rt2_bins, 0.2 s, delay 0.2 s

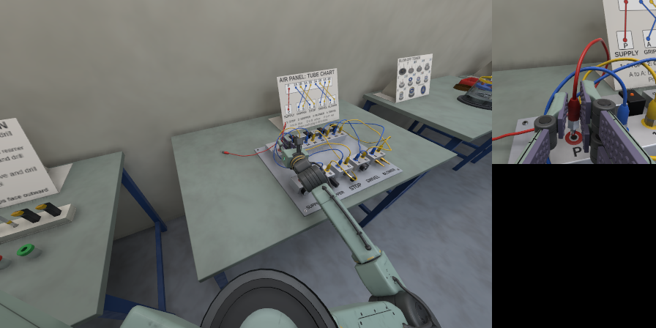R 842 45 919, 86 48 -14, 49 -87 -2, 12. Base. Camera 234 25 1354, 69 21 -69, 30 -95 0

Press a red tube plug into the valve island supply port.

0 128 128 124 128 128 128 255 128 128 128
